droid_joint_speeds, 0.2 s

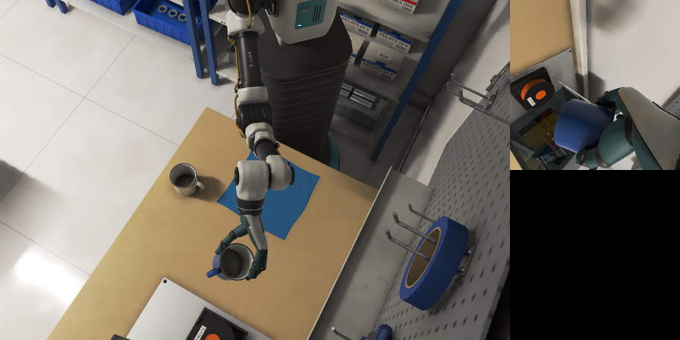R joints 56 9 74 -6 -78 -79, 685 -397 366, 41 -78 -48, 70 61 -37, 74, tips 16 3 125, 21 93 126, 4 92 125, -12 92 121, -27 90 109. Torso joints 448. Camera 962 -423 1543, -39 11 -92, 28 96 0

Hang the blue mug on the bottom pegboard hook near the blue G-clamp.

[0.29, -0.06, 0.02, 0.28, -0.11, -0.64, 0.38, 0.000, 0.000, 0.000, 0.000, 0.000, 0.000, 0.000, 0.000, 0.000, 0.000, 0.000, 0.000, 0.000, 0.000, 0.000, 0.000]
